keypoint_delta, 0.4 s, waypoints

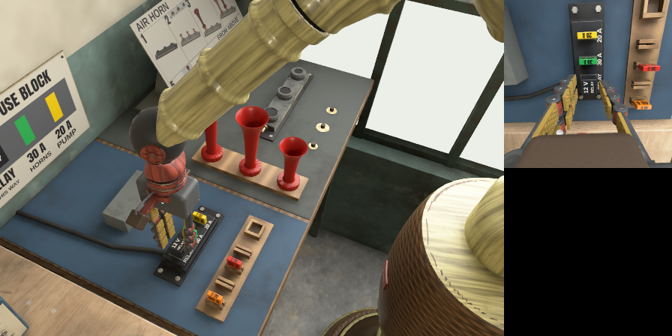R -124 690 433, -1 100 0, 91 1 -42, 38. Base. Camera 762, 2 74 67, 100 -3 0

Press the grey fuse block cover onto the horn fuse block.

R454469552463499517536500484 B501500500
